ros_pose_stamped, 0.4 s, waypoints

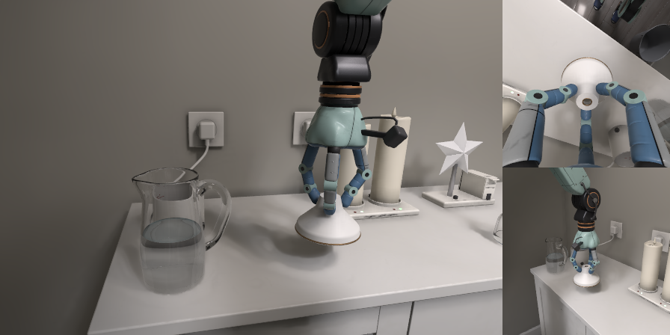R 413 2 107, 0 0 -100, -1 100 0, 34, tips 0 -24 146, 23 12 146, -22 12 147. Camera -41 237 294, 94 -21 -27, -22 -98 2
pose: {position: {x: 0.4133, y: 0.0017, z: 0.1068}, orientation: {x: 0.003, y: -1.000, z: 0.002, w: 0.001}}
gripper: {position: 0.0340}
thumb: {thumb_x: 0.0000, thumb_y: -0.0238, thumb_z: 0.1462}
index: {index_x: 0.0226, index_y: 0.0123, index_z: 0.1463}
middle: {middle_x: -0.0224, middle_y: 0.0124, middle_z: 0.1465}

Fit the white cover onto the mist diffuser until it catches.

pose: {position: {x: 0.4489, y: 0.0379, z: 0.1790}, orientation: {x: 0.004, y: -1.000, z: 0.001, w: 0.002}}
gripper: {position: 0.0194}
thumb: {thumb_x: 0.0000, thumb_y: -0.0148, thumb_z: 0.1427}
index: {index_x: 0.0081, index_y: 0.0049, index_z: 0.1401}
middle: {middle_x: -0.0083, middle_y: 0.0049, middle_z: 0.1404}
